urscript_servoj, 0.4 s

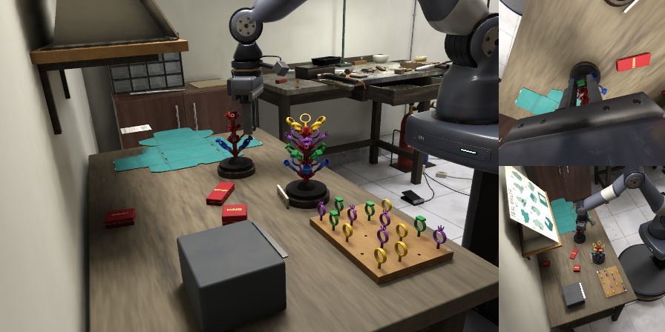R joints 25 48 75 0 57 17, 535 -215 914, 2 0 -100, 66 75 1, 21. Torso joints 521. Base. Camera 918 552 1151, -41 -84 -36, -89 46 -6
servoj([0.4280, 0.8344, 1.3011, 0.0062, 0.9886, 0.2881])
rq_move(206)
set_torso([0.521])
set_base([0.000, 0.000, 0.0000])

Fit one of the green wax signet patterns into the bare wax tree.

servoj([0.4305, 0.8573, 1.2786, 0.0061, 0.9884, 0.2858])
rq_move(208)
